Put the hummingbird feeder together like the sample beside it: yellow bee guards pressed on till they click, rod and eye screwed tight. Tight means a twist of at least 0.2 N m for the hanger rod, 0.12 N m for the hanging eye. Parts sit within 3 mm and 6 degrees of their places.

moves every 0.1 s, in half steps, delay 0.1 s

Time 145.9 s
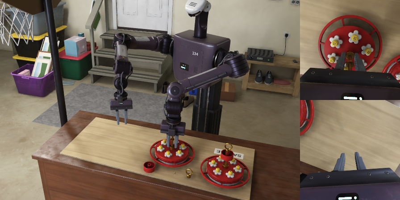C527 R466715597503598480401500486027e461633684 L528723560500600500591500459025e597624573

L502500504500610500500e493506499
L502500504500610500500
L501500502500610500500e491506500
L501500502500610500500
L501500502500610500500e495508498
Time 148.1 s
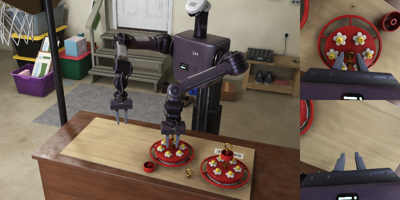C527 R466715597503598480401500486027e461633684 L528723560500600500400500497034e596621574

L502498504500456500500
L502500504499416498500
L503500501499398498500
L503500501498396501500
L502498504498396501500
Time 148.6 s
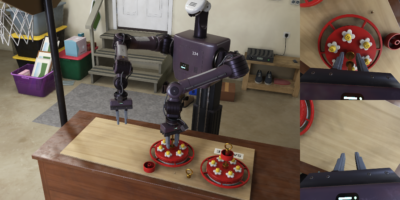C527 R466715597503598480401500486027e461633684 L528723560500600500421500439034e597626572

L502498504500394500500
L502498504500394500500
L502500504500396500500e496516497
L501500502500396500500e491506500
L501498502500394500500e489502501
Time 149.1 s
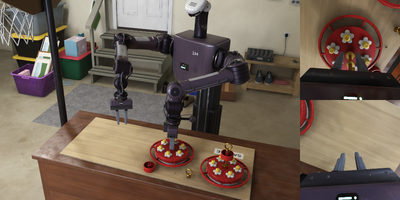C527 R466715597503598480401500486027e461633684 L529724560500600500509500400034e598631571

L502498504498394501500
L502498504498396501500e492500502
L501498502500396500500
L501496502500396500500e488500502
L504500503500394500500e489500501
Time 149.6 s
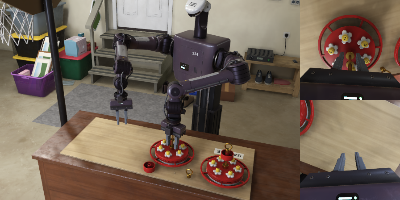C527 R466715597503598480401500486027e461633684 L529723560500600500588500453034e599631571

L499498503500396500500e492496502
L502500504500396500500
L501498502500394500500e491508500
L503498501500394500500e492498502
L501498502500396500500
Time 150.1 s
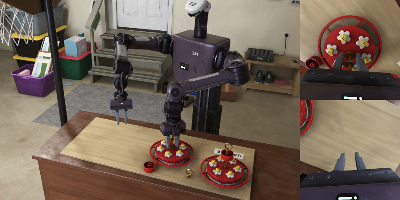C527 R466715597503598480401500486027e461633684 L529724560500600500587500549034e599631571

L502498504500396500500e488500502
L502500504500394500500
L499496503500394500500e492498502
L501500502500394500500e486498503
L501498502499396498500e489502501
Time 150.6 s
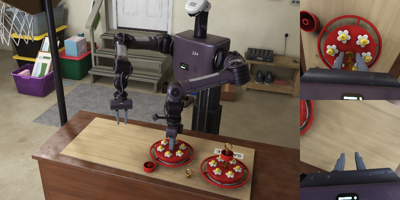C527 R466715597503598480401500486027e461633684 L528723560500600500505500600034e598631571

L504498503500396500500e494500501
L502498504500396500500
L502498504500396500500
L501500502500394500500e496518497
L501498502500402500500
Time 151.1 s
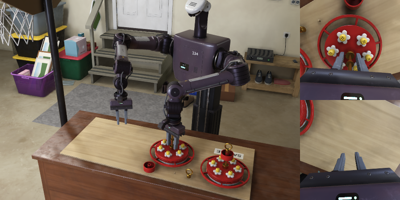C527 R466715597503598480401500486027e461633684 L529724560500600500419500559034e599633570

L501498502500440500500
L502498504500478500500
hold
hold
L502498504500502500466
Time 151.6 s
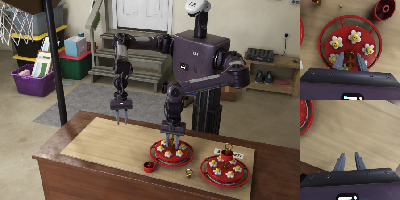C527 R466715597503598480401500486027e461633684 L529723560500600500403500525034e599635570

hold
hold
hold
hold
hold
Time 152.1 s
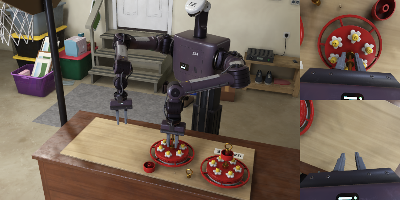C527 R466715597503598480401500486027e461633684 L529723560500600500403500526024e599635570

L501500502500502500500
L501500502500516500500
L501500502498536501500
L501502502498568501500
L501502502500596500500e485482506
L501500502500608500500
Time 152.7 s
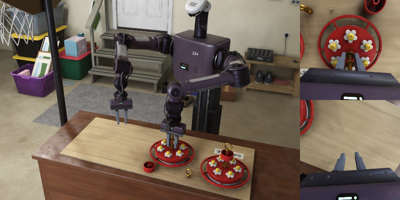C527 R466715597503598480401500486027e461633684 L529723560500600500420500560024e599632570

L501500502500610500500
L501500502500610500500e486480507
L501500502500610500500
L501500502500610500500
L501500502500610500500e484480508
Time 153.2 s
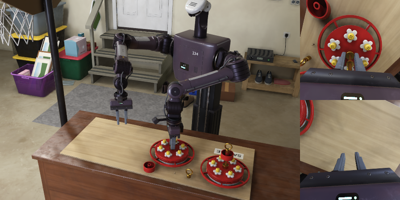C527 R466715597503598480401500486027e461633684 L529724560500600500512500599024e597627572

L501500502500610500500e486486507
L501500502500610500500
L501500502500610500500e491504500
L502500504500610500500
L502500504500610500500e495508498
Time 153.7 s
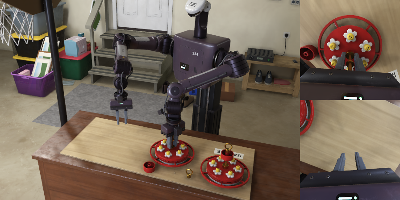C527 R466715597503598480401500486027e461633684 L529724560500600500592500540024e596624573

L502500504498610501500
L502500504500608500500e493508499
L502500504500610500500
L502500504500610500500e491504500
L502500504500610500500
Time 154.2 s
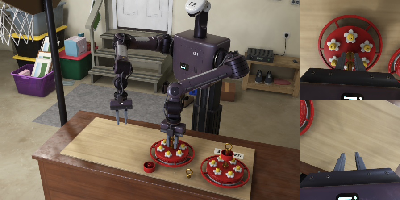C527 R466715597503598480401500486027e461633684 L529724560500600500580500440024e597624573

L502500504500610500500e493506499
L502500504500610500500
L502500504500610500500e493508499
L502500504500610500500
L502500504500608500500e491506500
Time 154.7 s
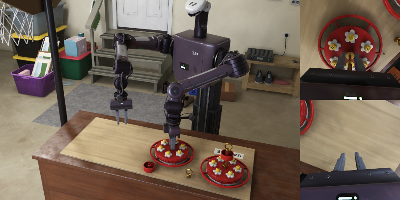C527 R466715597503598480401500486027e461633684 L528724560500600500489500401024e597624573

L501500502500610500500
L501500502500610500500e491506500
L501500502500610500500
L501500502500610500500
L501500502500602500500
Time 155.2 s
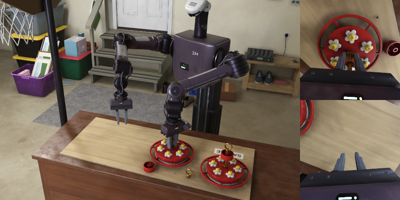C527 R466715597503598480401500486027e461633684 L529724560500600500409500460024e596622574

L501500502500564500500
hold
hold
hold
L501498502500500500510
hold
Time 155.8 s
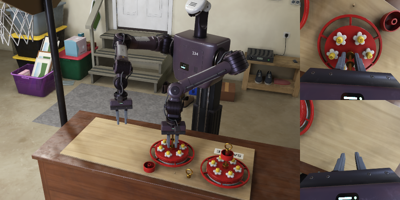C527 R466715597503598480401500486027e461633684 L529724560500600500400500497024e595621574

hold
hold
hold
hold
L502500504500474500500
L502500504500430500500
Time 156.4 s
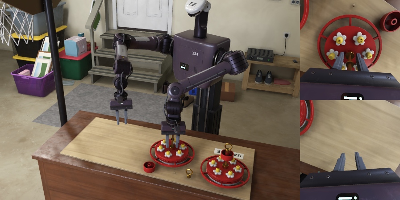C527 R466715597503598480401500486027e461633684 L528724560500600500400500495034e595621574

L504498503499400498500
L501498502500392500500
L501500502500390500500
L501500502500390500500
L501498502498392501500
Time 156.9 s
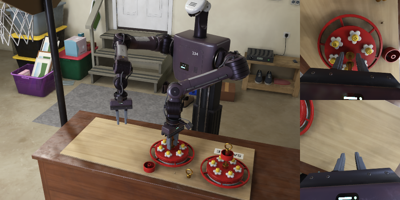C527 R466715597503598480401500486027e461633684 L528724560500600501446500416034e598628571

L502498504500392500500e498516496
L502498504500390500500
L501498502499390498500e491508500
L501500502499390498500
L501498502500390500500e496504500
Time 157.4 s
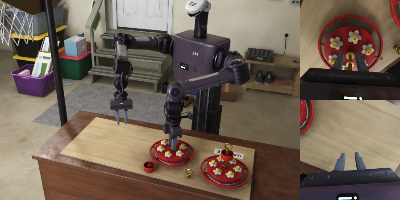C527 R466715597503598480401500486027e461633684 L529724560500600500545500411034e598631571

L502498504500390500500e494498501
L501498502498390501500
L501498502498390501500e492498502
L502498504500390500500
L500498504500390500500e492498502
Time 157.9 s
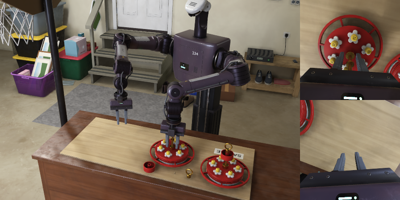C527 R466715597503598480401500486027e461633684 L529724560500600500600500495034e599631571

L504500503500390500500
L501498502500390500500e492498502
L501498502500390500500
L499496503500392500500e489502501
L502500504500390500500e492498502
